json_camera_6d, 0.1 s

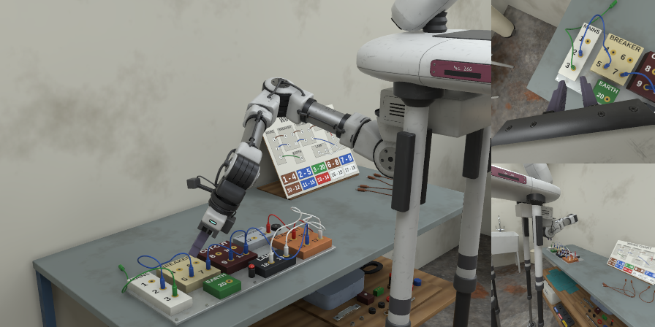R -116 199 1410, -49 81 33, 14 -30 94, 26. Base. Camera 772, -2 -95 -30
{"arm": {"position": [-0.116, 0.199, 1.410], "rotation": [-0.863, -0.504, -0.035, 0.136, -0.300, 0.944], "gripper": 0.026}, "base": [0.000, 0.000, 0.000]}

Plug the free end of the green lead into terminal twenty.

{"arm": {"position": [-0.134, 0.179, 1.429], "rotation": [-0.923, -0.329, -0.198, -0.099, -0.294, 0.951], "gripper": 0.026}, "base": [0.000, 0.000, 0.000]}
